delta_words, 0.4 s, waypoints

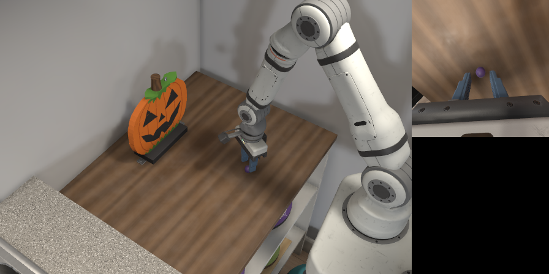R 133 1130 955, 0 100 0, -44 0 90, 35. Base. Camera 1168, 0 73 68, 100 0 0

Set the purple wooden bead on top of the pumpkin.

R left 1 down 22 B500500500
